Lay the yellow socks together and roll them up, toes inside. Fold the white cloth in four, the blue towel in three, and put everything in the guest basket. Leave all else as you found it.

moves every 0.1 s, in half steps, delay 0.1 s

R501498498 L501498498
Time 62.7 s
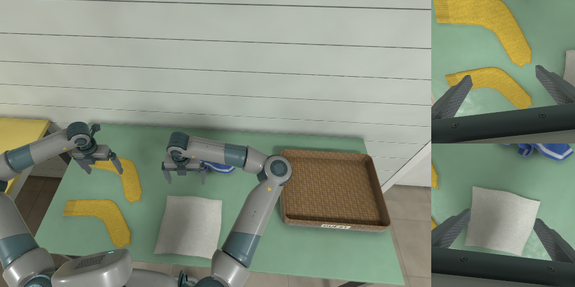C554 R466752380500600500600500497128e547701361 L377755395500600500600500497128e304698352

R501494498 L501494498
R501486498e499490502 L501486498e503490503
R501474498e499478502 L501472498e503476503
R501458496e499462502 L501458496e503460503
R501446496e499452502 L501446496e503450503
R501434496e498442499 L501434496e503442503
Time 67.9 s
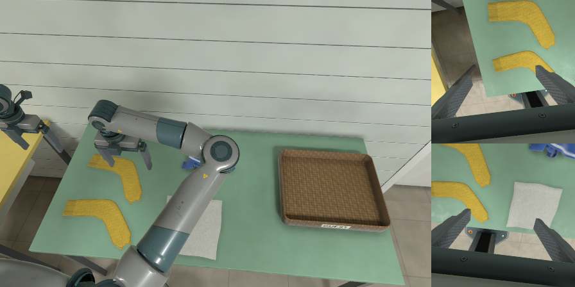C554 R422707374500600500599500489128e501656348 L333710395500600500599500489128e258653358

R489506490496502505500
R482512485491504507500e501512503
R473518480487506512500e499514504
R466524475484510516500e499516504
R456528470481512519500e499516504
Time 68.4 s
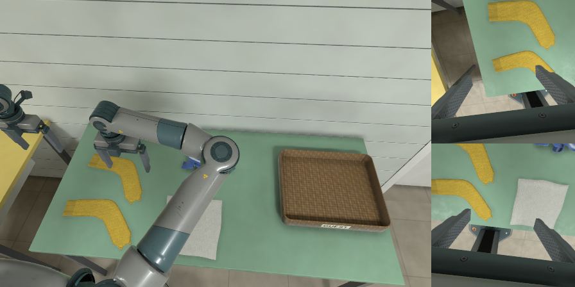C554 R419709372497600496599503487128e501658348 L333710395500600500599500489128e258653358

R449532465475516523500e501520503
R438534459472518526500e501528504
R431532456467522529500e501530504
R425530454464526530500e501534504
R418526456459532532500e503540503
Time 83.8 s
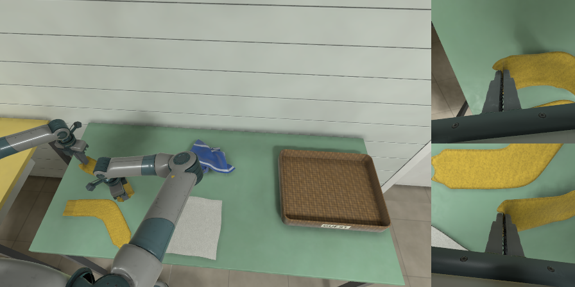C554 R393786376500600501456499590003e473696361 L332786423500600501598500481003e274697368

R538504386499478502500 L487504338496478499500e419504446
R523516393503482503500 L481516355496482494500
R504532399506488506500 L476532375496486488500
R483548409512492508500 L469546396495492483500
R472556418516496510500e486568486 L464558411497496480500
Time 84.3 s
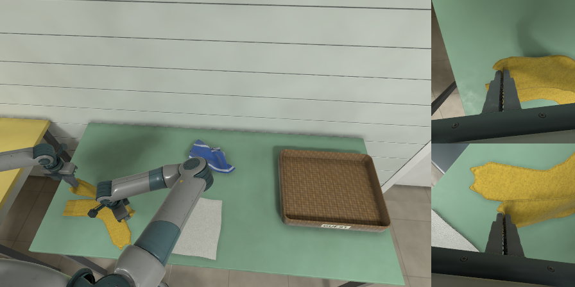C554 R398789354498600503445496583003e481699358 L328789394504600500600496494003e255698356

R465562424517500512500 L463562423497498478500
R467560431517500512500 L467562431499500478500
R473552444513500511500 L475552445498500480500
R480540459510500508500 L483540458498500487500
R490524475507500505500 L492522476
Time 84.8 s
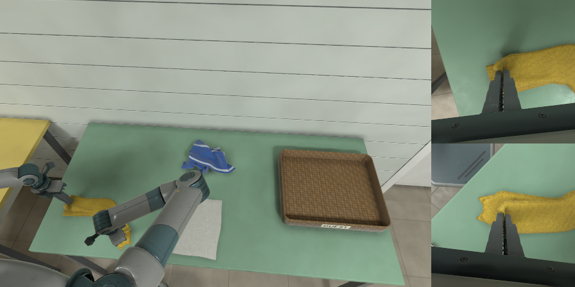C554 R391801340490598515445482581003e477715354 L321801379519598499598481495003e242703340

L496510488501500496500
L501502496501500498500
hold
hold
hold
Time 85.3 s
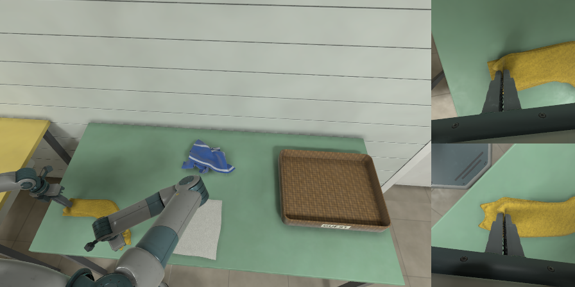C554 R390804338489598517445480581003e476720352 L320804377521598498598479495003e240704337

R501498498502500501537 L501496498500500500540
L501496498500500500540
L501498498500500500537
hold
R503496499498500499500 L501494498501500503500
R503490499494500498500 L499484497501500509500
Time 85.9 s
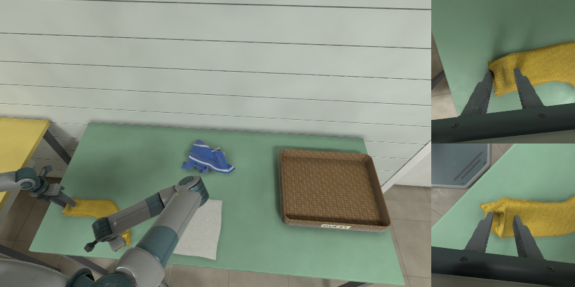C554 R390803338489598517445479581040e476720352 L320804377521598498598479495044e239704337

R504478501489500494500 L499466496502500518500
R504466501484500490500 L502448494501502526500e525480538
R509456503479500486500 L516436484502508530500e535474552
R516450503478502484500 L539428473503516527500
R531446509481504487500 L568426456502524520500
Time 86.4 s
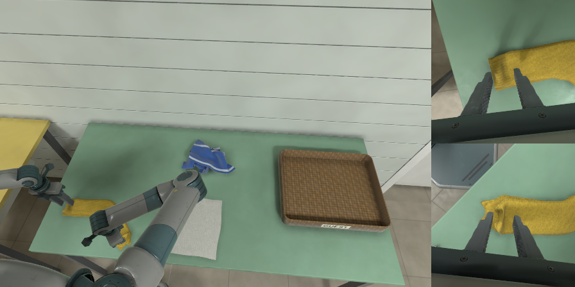C554 R391799338493599509444489582040e474714355 L320797376509600499599491494044e242701342

R547446512486506491500 L595428442500532511500
R565448519493508495500 L611438431500536506500
R577450523496510499500 L621454426501540503500
R582452525498510499500 L626476426501542503500e611520577
R584452525500510500500 L627500424503546503500e628528577
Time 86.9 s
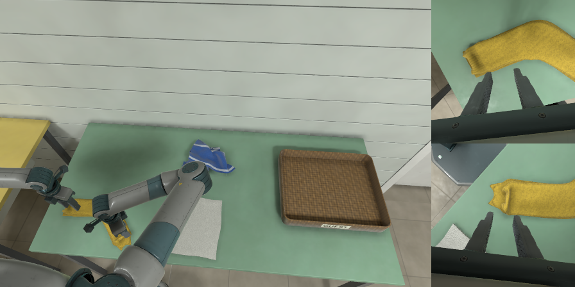C554 R400788342500600500448500585040e482703356 L339783365500600500596500472044e256700356

R586452526500510500500 L627520422502548505500
R587452524500512500500 L628530420504548506500
R584452525500512500500 L630534419504548506500
R586452522501514498500e578448453 L630534421504548506500
R585454517501520498500e577448449 L627536422504546506500
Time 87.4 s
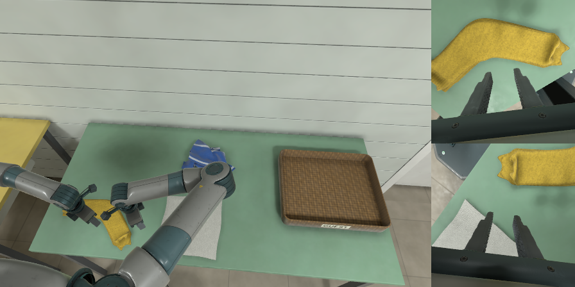C554 R418778348499600500455500589040e501692348 L365786349497600503581505442044e287709370

R588456508499528497500 L620538426504544506500
R588462497498540499500 L603542437505538504500
R589464487500550500500 L576550453503530503500
R588468480500556500500 L548556472502520501500
R584468479501558498500 L519560488500510500500e524528487
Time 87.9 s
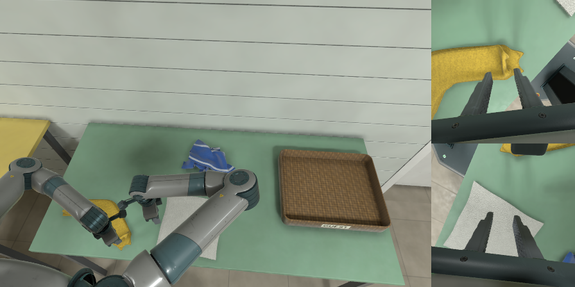C554 R437770349499600500476500597040e518683335 L389795335494599508559510420044e321719372

R571472480501550498500 L503556497
R554480485499540497500 L496544501
R534488489498526499500 L496528501
R517494493
L497504501
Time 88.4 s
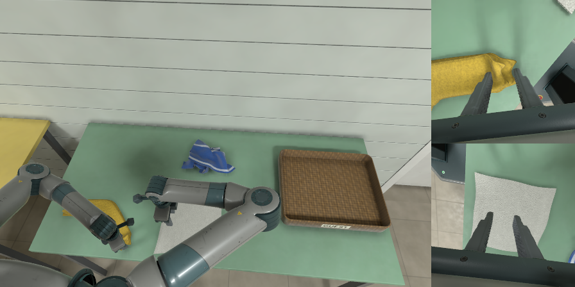C554 R451765346500600500510500600040e530681320 L392806334494599508556510418044e324724370

hold
hold
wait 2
R496498499
hold
hold
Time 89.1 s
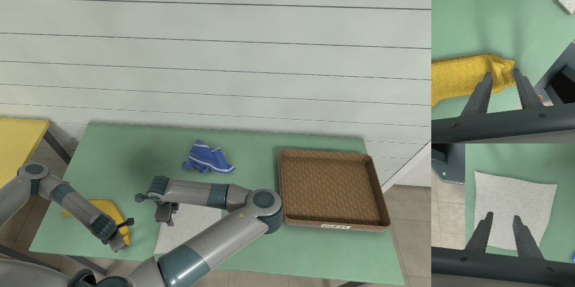C554 R452765345500600499512501599040e531681319 L392806334494600507556509418044e323724370

hold
L497504503502500501460
L496504505502500501460
L494502504502500501477
L494502506
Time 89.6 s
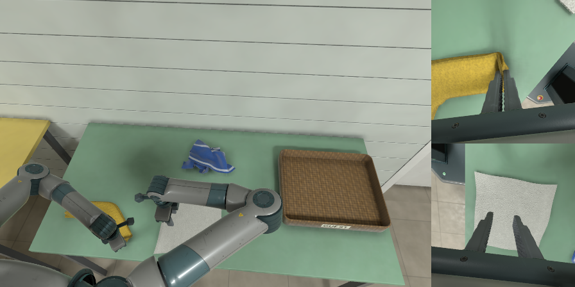C554 R452765346500600499512501599040e531681319 L392806335494599508556510418005e323724370

L490496509499500497500
L490486511495500496500
L486462514483500488500
R496496499 L485440518469500479500
L479440522452500468500
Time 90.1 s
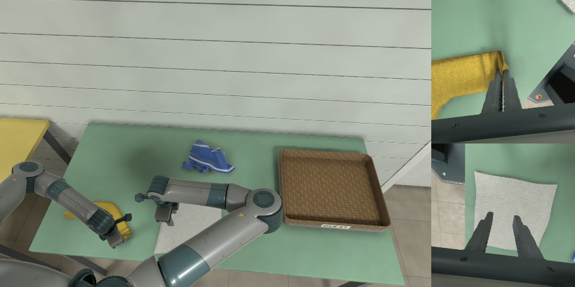C554 R452765346500600499512501599040e531681319 L390803337497600503556504417004e319722371

L478454526442500460500
L477476530435498456500
L477492534432498453500
L476506538433498451500
L475516540434498451500
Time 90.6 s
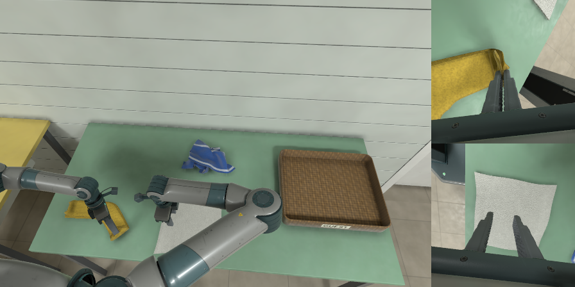C554 R452764346500600500512500599040e531681319 L386796343524589461550454427004e289717367

L477522534445498457500
L482524526457498466500
L489516513473498480500
L494508504
L498502499497500497500
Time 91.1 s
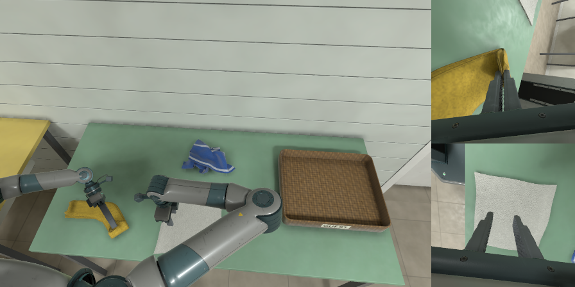C554 R452765346500600499512501599040e531681319 L382801349544562435535421449004e280729358

hold
hold
hold
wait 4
L496498499500500500540
L495496502500500500540
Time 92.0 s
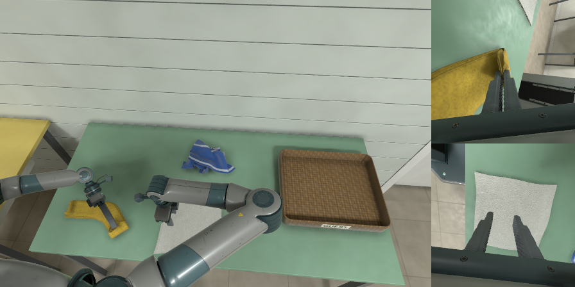C554 R452765346500600499512501599040e531681319 L382801349544561435535421449004e281730357

L490488511500500500540
L481482525502500501516
L473474535507500505500
L469460540514500509500
R498498499 L481446525529500521500
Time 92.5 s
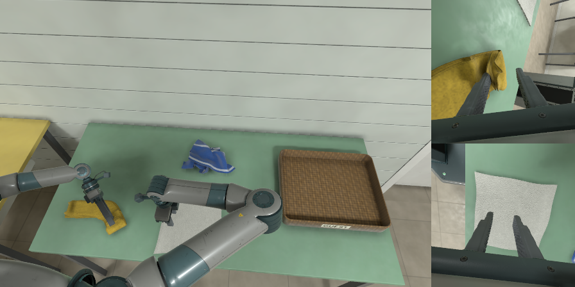C554 R452765346500600499512501599040e531681319 L379797354544563436535422448052e279728358

L491444507546500533500e490408541
L505456487557502541500e514404551
L512470479565502544500
L516492472569500545500
L518506472569500545500
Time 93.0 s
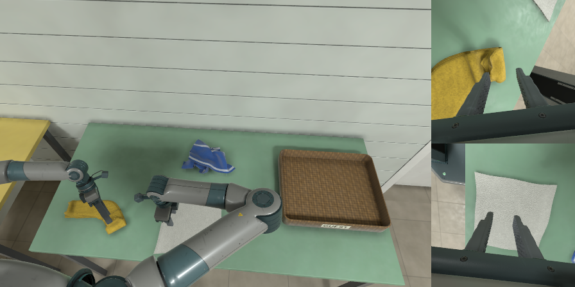C554 R452765345500600499512501599040e531681319 L378789354523590463550456425052e279711366

L521516471569500545500
L520520473567500545500
L516530478557498537500
L511540487543498528500
L501554496526498516500
